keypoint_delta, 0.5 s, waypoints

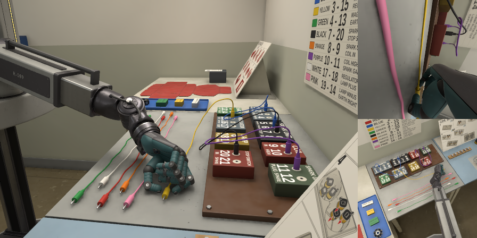R -34 311 475, -13 55 -82, 99 0 -15, 6, tips 17 30 104, 18 66 105, 6 36 86, -9 31 79, -18 32 70. Base. Camera 314, -1 30 95, 100 2 0

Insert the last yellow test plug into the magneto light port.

R500501500506501499494501501t501505500i501493499m500500499r500500500l500500501 B500500500
